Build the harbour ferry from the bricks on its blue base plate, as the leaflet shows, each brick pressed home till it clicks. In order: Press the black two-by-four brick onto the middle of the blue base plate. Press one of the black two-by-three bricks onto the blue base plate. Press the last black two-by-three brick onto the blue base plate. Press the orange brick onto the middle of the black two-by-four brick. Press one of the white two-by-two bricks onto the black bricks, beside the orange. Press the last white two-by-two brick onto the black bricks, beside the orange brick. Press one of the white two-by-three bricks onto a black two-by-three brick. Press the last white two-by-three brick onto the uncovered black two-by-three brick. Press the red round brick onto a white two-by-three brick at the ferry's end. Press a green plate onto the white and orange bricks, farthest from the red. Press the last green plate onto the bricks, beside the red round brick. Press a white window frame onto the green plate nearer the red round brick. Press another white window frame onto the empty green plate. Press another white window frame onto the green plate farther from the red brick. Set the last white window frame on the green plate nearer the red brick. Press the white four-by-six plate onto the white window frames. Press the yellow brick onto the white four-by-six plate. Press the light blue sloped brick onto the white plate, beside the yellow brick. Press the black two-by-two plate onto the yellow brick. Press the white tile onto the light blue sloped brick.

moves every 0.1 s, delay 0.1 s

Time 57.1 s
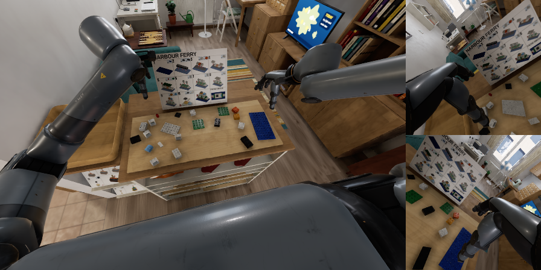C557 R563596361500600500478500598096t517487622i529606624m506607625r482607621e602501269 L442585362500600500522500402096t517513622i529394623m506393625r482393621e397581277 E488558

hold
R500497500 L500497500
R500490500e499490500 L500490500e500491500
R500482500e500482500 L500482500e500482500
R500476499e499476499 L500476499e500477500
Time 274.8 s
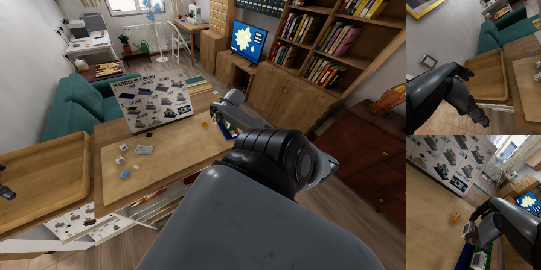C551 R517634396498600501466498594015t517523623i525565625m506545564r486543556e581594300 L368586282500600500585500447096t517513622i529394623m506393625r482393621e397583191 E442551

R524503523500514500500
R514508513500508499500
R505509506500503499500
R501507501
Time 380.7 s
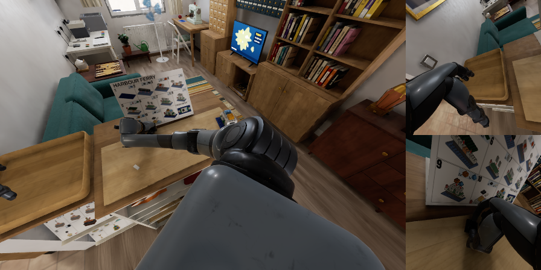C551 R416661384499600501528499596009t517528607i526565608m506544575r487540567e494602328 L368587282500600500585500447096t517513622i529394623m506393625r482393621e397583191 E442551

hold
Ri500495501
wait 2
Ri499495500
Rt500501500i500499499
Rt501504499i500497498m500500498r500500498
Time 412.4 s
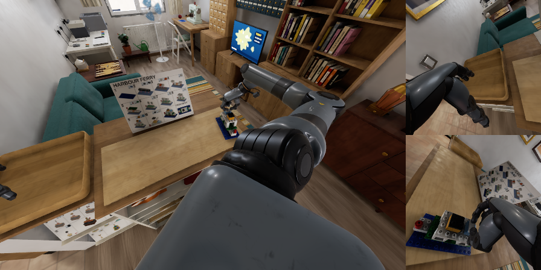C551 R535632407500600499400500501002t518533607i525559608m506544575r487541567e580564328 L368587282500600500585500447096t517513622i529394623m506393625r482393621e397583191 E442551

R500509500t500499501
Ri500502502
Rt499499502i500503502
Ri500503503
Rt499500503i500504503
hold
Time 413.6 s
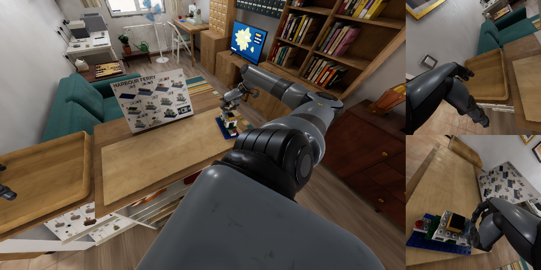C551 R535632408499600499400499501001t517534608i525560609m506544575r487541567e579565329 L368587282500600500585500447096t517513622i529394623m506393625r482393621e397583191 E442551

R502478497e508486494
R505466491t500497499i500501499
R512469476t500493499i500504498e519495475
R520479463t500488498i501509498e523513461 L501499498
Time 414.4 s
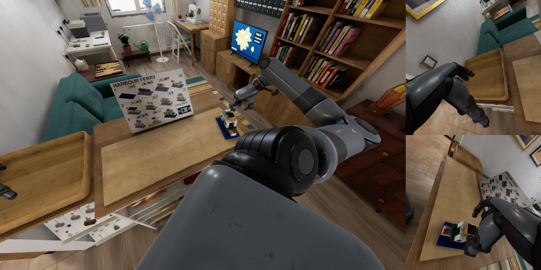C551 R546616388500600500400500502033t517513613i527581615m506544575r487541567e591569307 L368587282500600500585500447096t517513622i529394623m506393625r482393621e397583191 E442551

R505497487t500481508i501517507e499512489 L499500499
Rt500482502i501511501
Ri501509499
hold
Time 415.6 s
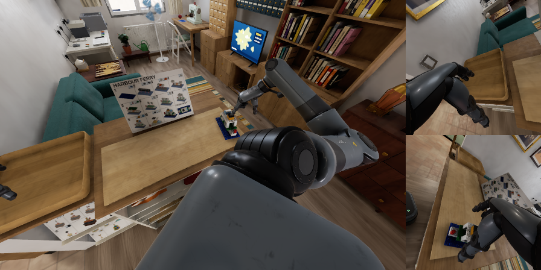C551 R548615383500600499400500501070t517487622i529605624m506544575r487541567e591575301 L368587282500600500585500447096t517513622i529394623m506393625r482393621e397583190 E442551

hold
hold
hold
hold
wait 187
done
